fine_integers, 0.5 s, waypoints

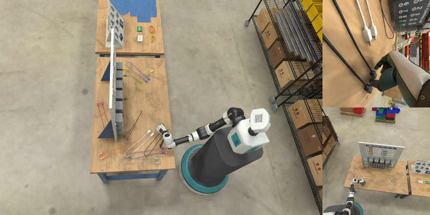R 493 -363 15, -49 -42 -76, 65 -76 1, 16, tips 16 25 124, 15 69 125, 7 43 74, -10 40 66, -21 39 60. Base. Camera 949 324 1968, -23 -41 -88, -95 28 12
49304,-36252,1460,25735,9456,-9378,1559,1557,2527,12377,1510,6856,12509,655,4316,7406,-955,4031,6586,-2091,3913,5991,0,0,0

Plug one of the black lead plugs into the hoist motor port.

49222,-36237,1463,25736,9455,-9380,1075,1457,2827,12377,1510,6456,12509,649,4329,7430,-959,4043,6585,-2063,3912,5999,-2,4,1
